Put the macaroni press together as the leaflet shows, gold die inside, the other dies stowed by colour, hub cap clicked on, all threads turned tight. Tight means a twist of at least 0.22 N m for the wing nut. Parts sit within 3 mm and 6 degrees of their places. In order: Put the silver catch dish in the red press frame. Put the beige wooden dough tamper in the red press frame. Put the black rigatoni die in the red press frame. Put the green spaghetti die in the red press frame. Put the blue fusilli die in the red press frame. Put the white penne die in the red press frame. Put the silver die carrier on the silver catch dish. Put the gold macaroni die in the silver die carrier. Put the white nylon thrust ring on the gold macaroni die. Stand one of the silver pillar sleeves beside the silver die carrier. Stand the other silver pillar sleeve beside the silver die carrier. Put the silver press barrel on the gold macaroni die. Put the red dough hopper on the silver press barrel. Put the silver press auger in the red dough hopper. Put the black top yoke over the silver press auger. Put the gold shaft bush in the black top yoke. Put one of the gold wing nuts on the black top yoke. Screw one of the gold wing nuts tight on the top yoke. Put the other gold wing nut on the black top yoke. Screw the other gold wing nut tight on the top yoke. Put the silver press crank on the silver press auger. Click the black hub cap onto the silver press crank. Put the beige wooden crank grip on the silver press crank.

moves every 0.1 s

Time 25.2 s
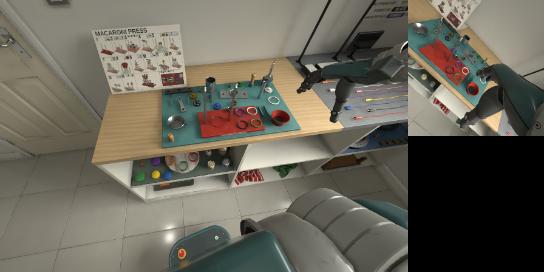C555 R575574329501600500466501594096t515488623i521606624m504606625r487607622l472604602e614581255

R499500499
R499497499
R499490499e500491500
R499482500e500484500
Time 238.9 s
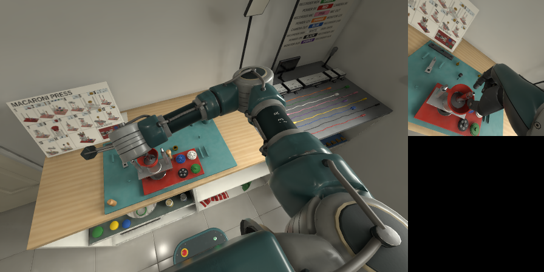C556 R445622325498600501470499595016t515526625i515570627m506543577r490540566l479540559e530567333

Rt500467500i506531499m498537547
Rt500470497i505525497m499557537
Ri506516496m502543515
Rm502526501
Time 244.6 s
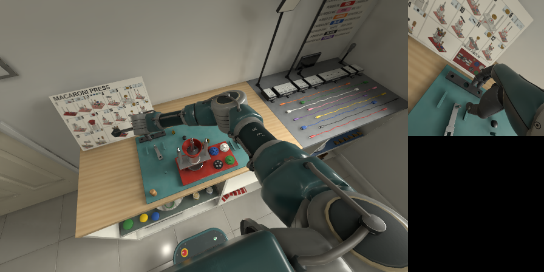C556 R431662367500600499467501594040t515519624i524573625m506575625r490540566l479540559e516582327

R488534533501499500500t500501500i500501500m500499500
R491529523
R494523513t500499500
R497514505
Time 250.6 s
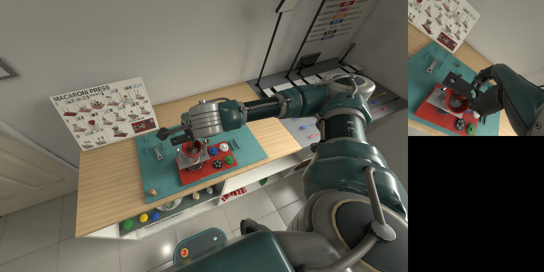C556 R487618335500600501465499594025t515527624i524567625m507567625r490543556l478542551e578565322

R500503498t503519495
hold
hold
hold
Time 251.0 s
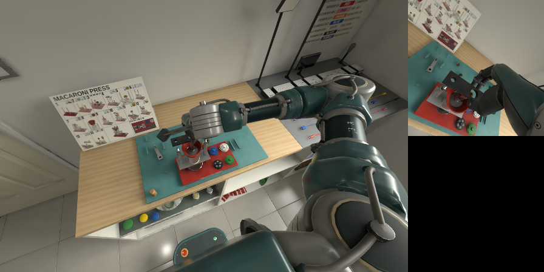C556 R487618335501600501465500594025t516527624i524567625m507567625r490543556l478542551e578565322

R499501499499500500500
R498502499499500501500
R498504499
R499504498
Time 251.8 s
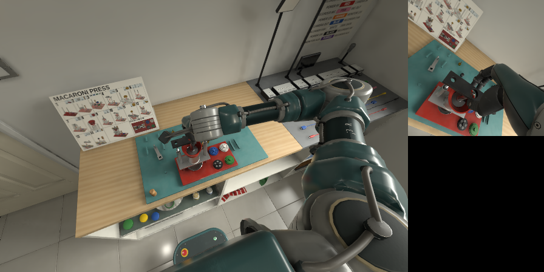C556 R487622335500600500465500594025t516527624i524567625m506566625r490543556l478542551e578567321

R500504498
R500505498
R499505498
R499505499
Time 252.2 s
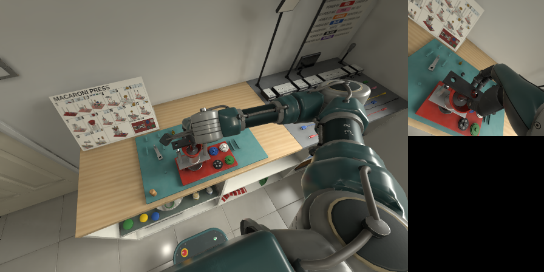C556 R487624335500600500465500594025t516527624i524567625m506566625r490543556l478542551e578568321

R499505499e501499500
R500505499
R499504498t500519494
R499504498
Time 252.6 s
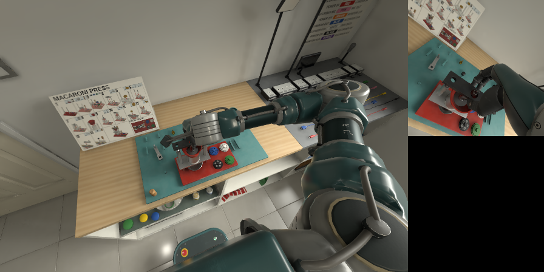C556 R487626335500600500465500594025t515527624i524567625m506567625r490543556l478542551e578568321

R499505498
R499505499
R500505498
R500505498
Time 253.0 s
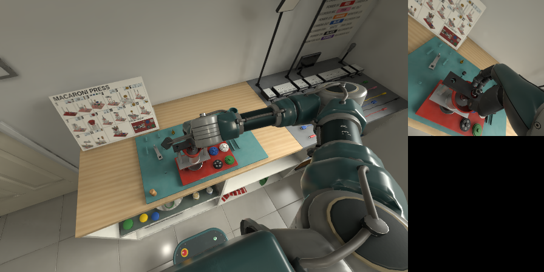C556 R487629334500600500465500594025t515527624i524567625m506567625r490543556l478542551e578569321

R500505499
R499504499
R499504499
R499505498
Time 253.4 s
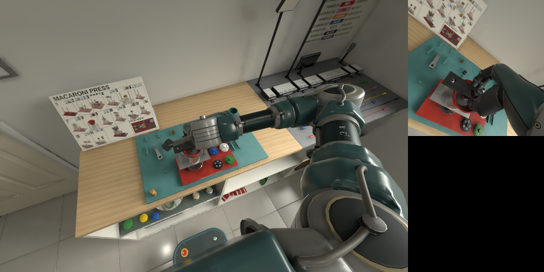C556 R487631335500600500465500594025t515527624i524567625m506567625r490543556l478542551e578570321

R499505498
R499505498
R499504499
R500505498
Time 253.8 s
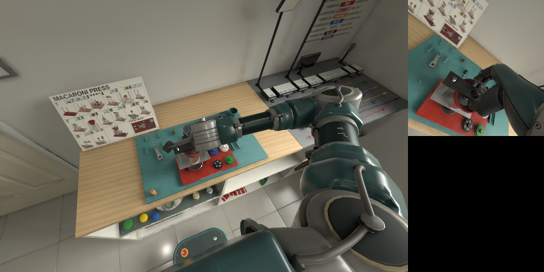C556 R487633335500600500465500594025t515527624i524567625m506567625r490543556l478542551e578572320

R500505498
R500505498
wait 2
R500502498t501514496i499493498m500492497
R500501498t500505499i500498499m500497499
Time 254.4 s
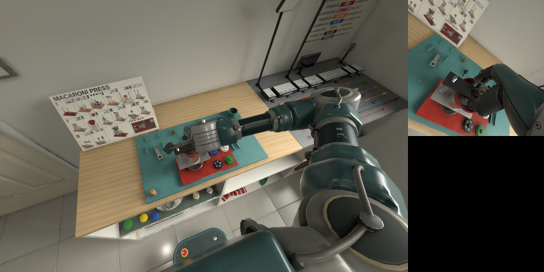C556 R487635335500600500465500594026t515526624i524568625m506567625r490543556l478542551e578573320

Rt500499500i500501500m500501500
Rt500499500i500501500m500501500
Rt500498500i500501500m500501500
Rt500498500i500502500m500502500
Rt500495500i500505500m500505500r500499501l500499501
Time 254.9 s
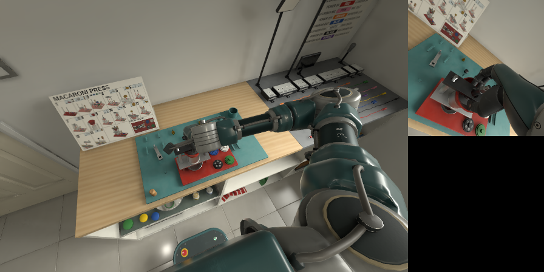C556 R487635335500600500465500594030t515525624i524570625m506570625r490543556l478542551e578573320

Ri500505500m500505500r500499502
Ri500503500m500503500r500498506l500499504
Rr500499504l501499504
Rr500499506l501499506
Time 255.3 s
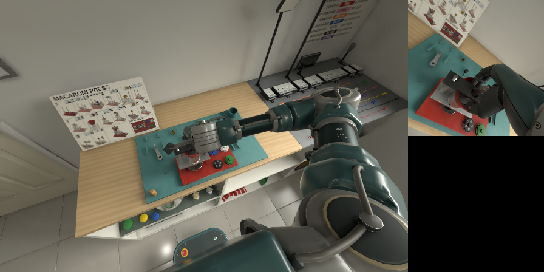C556 R487635335500600500465500594039t515520624i524574625m506574625r490541561l478540555e578573320

R499499499r500499505
R499497499r500499503l500499504
R499492499r500500502l500500502
R500486499i500499500m500499500r500500501l500500501
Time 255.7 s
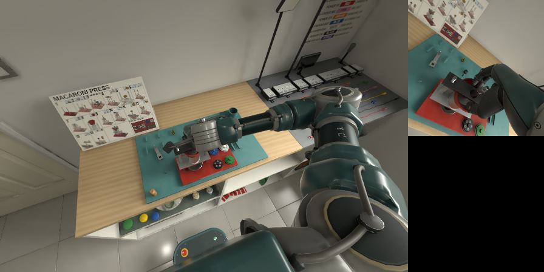C556 R487633335500600500465500594039t515520624i524574625m506574625r490540565l478539559e578572320

R502474500500498500500t500504500m500498500e509484499
R507463502500496500500t500501500m500499500e515476496
R517463506500492500500e528473486
R527470511500488500500t500498500
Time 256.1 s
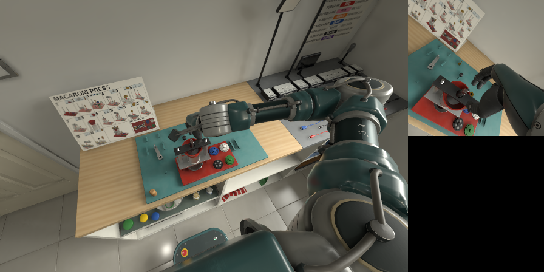C556 R491621336500600500459500591036t515522624i524573625m506573625r490540566l478539559e584564318

R535484517500485500500
R538499521500485500500
R530515527500485500500
R519527531500485500500
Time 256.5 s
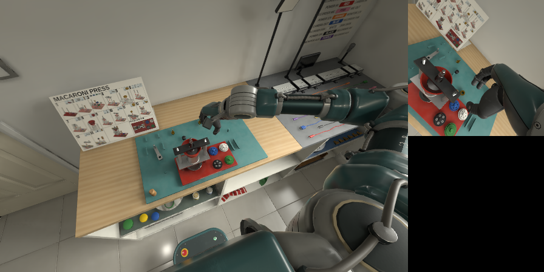C555 R506621347500600499438501578038t515521624i524573625m506573625r490540566l478539559e599559305

R507535533501485500500
R499539532501485500500
R494541528501484500500
R492542525501484500500e478510520
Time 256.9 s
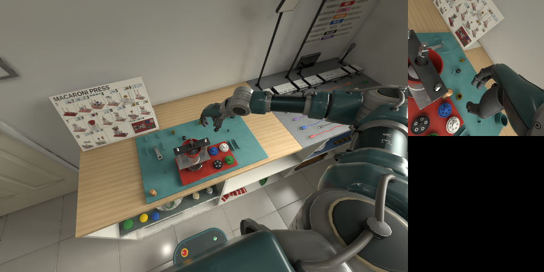C556 R506638360500600499422501562038t515521624i524573625m506573625r490540566l478539559e595562308

R492545521501485500500
R493546518501485500500
R495549513501485500500
R496549510501485500500
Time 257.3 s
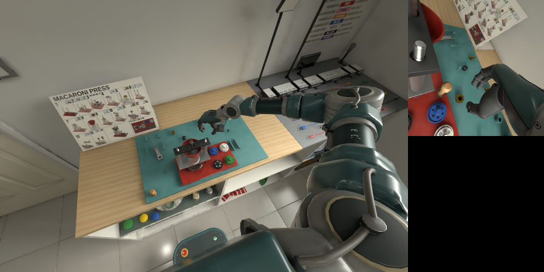C556 R504658368500600499410500543038t515521624i524573625m506573625r490540566l478539559e585569316

R497546506501488500500
R497541502501491500500
R498531500
R499519499
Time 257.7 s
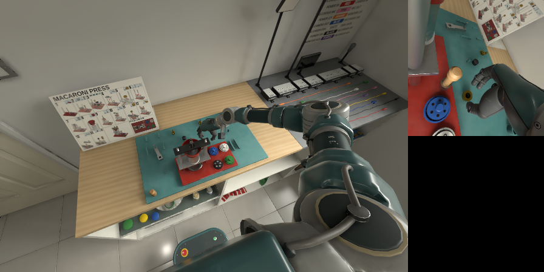C556 R503673369500600499406500534038t515521624i524573625m506573625r490540566l478539559e577581317

R499508498
hold
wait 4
R499499499
hold
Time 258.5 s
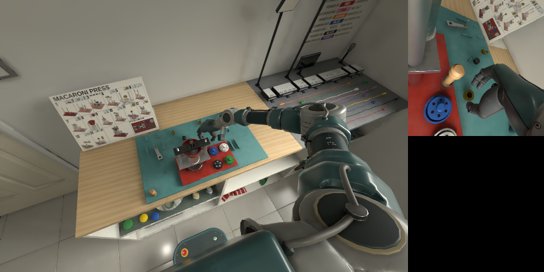C556 R503676370500600500406500534038t515521624i524573625m506573625r490540566l478539559e577582317

R498498499
hold
hold
hold
R499504498t500501500
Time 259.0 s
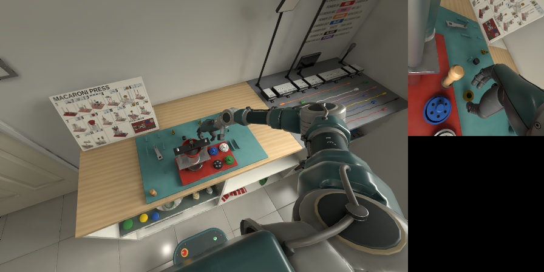C556 R503676370500600500406500534038t515521624i524573625m506573625r490540566l478539559e576582317

R499508498t501505499i500498500m500497499r500500499l500500499
R499511498t500502500i500499500m500498500r500500501l501500500
R500511499t500502500r499500500
R500508499t500507499i500497499m500497499r500500498l500500499
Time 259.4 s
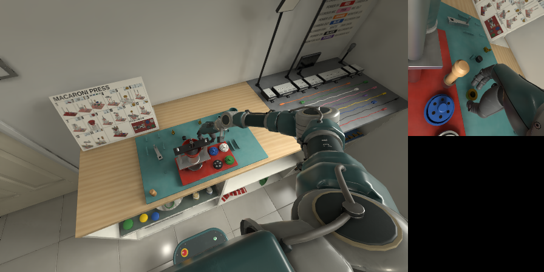C556 R503680370500600499406500534033t515524624i524572625m506571625r490540566l479539559e575586317

R500504499t500501500i500499500m500499500r500500499l500500501
R499501498t500498501m500501501r500500501l500500501
Rt500495501m500502501
Rt500497500
Rt500503500i500498500m500497500
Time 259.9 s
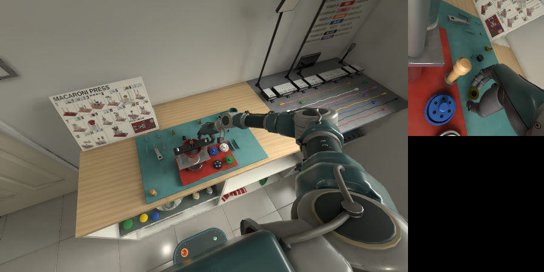C556 R503681370500600499406500534034t515523624i524571625m506571625r490540566l479539560e574587316

Rt500505500i500496500m500495500
Rm500495500
Rt500504500i500496500m500495500
Rt500504500i500496500m500495500
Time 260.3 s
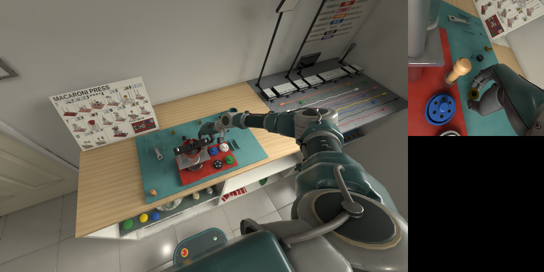C556 R503681370500600499406500534024t515527625i524566625m506565626r490540566l479539560e574586316

Rt500499500i500496500m500499500
Ri500496500
Rt500505499i499500500m500497499
Rt501512497i499499499m500494498r500500498l500500498
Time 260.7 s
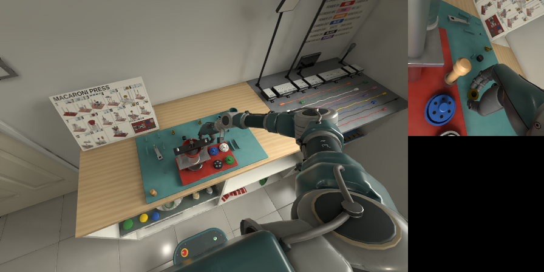C556 R503681370500600500406500534022t515527625i524564625m506564626r490540566l479539560e574586316

Rt501513497i499498499m500494498r500500497l501500497
Ri500496499r500500497
Rm500494498r500500497l501501497
Ri500495499r500500497
Rm500493498r500500497l500500498
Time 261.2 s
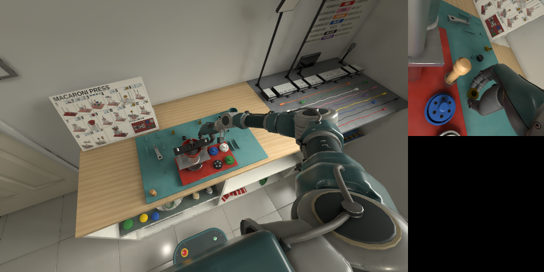C556 R503681370500600500406500534021t515529624i524564625m506564626r490540562l479540556e574586316

Rt500511497r500500497l500500498
R499498498m499493497l500500498e498498503
R499492498t500512497r500501497l500501498
R499483499l500501498
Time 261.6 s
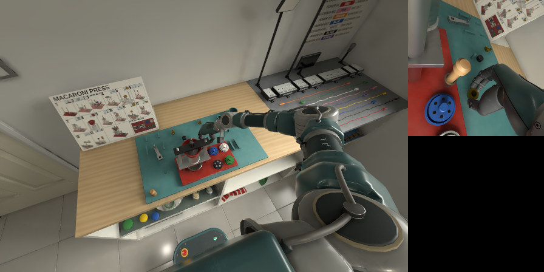C556 R503680369500600500406500534020t515529624i524564625m506563626r490540559l478540553e574585317

R499470498i499495498l500501498
R499460497t501513497r500501499
R498452496500504500500t501514496m500493497l500501499
R497449493499509500500i499494499r500501499
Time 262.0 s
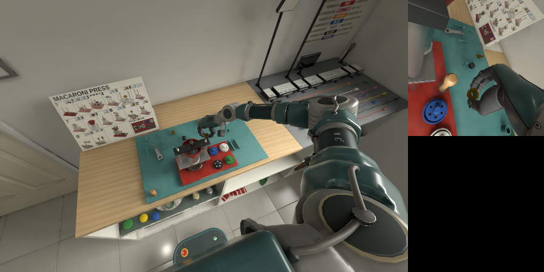C556 R502665369500600500407500536020t515529624i524564625m506563625r490541557l478542551e580575317

R495449490499514500500r500501499
R494451486500517500500r500501499e516472495
R492453482500518499500
R491453480499519500500
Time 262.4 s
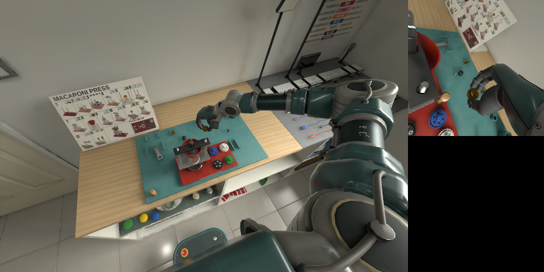C556 R500644364501600501417500556020t515529624i524564625m506563625r490542556l478542551e587563315

R489456477499519500500
R488458474500519500500
R485462470500519500500
R484464467500519500500e494493506
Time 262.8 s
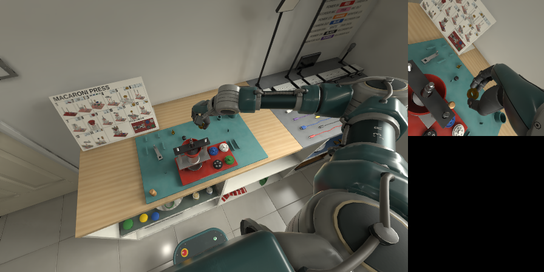C556 R496626354500600501436500577020t515529624i524564625m506563625r490542556l478542551e590561314

R483467464499518500500
R483470463499518499500
R485478465499516499500
R486487469499513499500
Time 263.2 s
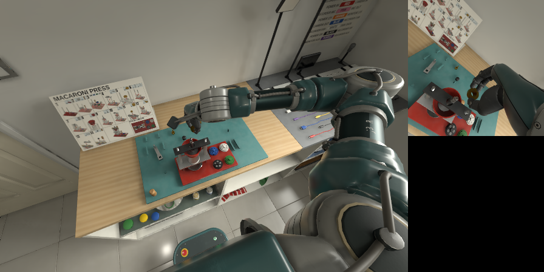C556 R490614342500600501456499590020t515529624i524564625m506563625r490542556l478542551e583559320

R490499479499508499500
R494508488500504499500
R498509494
hold
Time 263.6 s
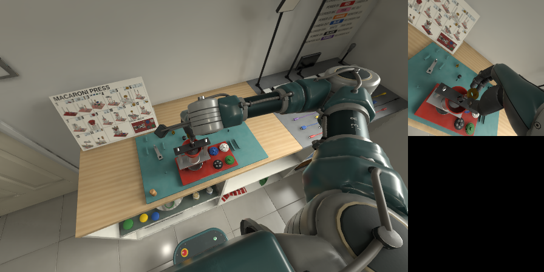C556 R487615334501600501466500594020t515529624i524564625m506563625r490542556l478542551e578561323

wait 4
R499500498
hold
hold
hold
R499501499500500501500t500513496
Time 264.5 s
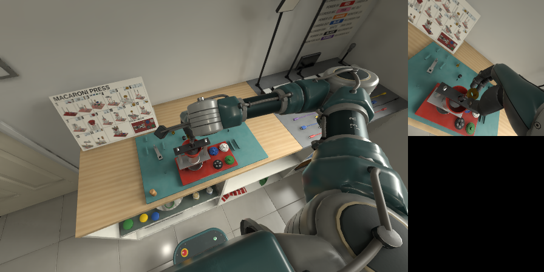C556 R487615334501600500465500594020t515529624i524564625m506563625r490542556l478542551e577561323

R500503499499500502500
R500504499499500502500
R500504499
R499504499
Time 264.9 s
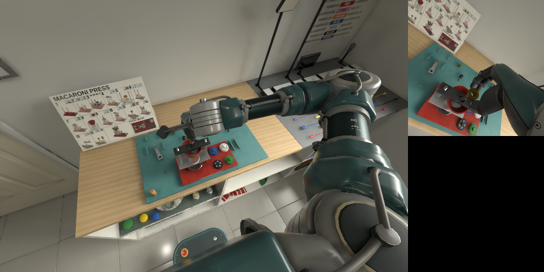C556 R487617335498600499465500594020t515529624i524564625m506563625r490542556l478542551e578562322

R499505498
R499505498
R500505498
R500504499e502499499
